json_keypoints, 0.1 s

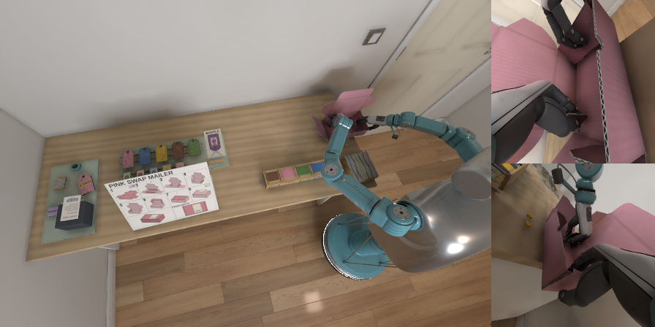R 615 -61 39, 26 9 -96, 63 74 24, 41, tips 16 19 124, 21 73 125, 4 79 125. L 698 105 25, 33 19 -92, -54 84 -2, 0, tips 10 -37 123, 21 -48 124, 4 -50 124. Base. Camera 136 857 1151, 38 -15 -91, -32 -95 2
{"right": {"points": [583.6, -71.7, 154.3, 595.8, -83.7, 31.6, 634.3, -38.2, 46.4], "thumb": [15.6, 19.3, 124.1], "index": [21.1, 73.0, 125.2], "middle": [4.5, 78.5, 125.5]}, "left": {"points": [657.7, 81.9, 136.1, 692.2, 113.2, 25.1, 702.9, 96.3, 25.5], "thumb": [10.1, -37.2, 122.7], "index": [20.6, -47.5, 124.4], "middle": [4.3, -50.2, 123.7]}, "base": [0.0, 0.0, 0.000]}

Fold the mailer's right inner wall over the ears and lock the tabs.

{"right": {"points": [589.5, -69.2, 150.8, 618.9, -89.6, 32.9, 649.2, -44.4, 45.9], "thumb": [15.5, 21.9, 124.1], "index": [21.1, 67.9, 125.2], "middle": [4.3, 77.1, 125.4]}, "left": {"points": [658.6, 81.8, 120.4, 690.5, 113.5, 8.7, 701.2, 96.6, 8.7], "thumb": [18.8, -66.2, 109.9], "index": [18.7, -28.7, 114.4], "middle": [4.7, -43.7, 119.9]}, "base": [-0.1, 0.0, 0.000]}
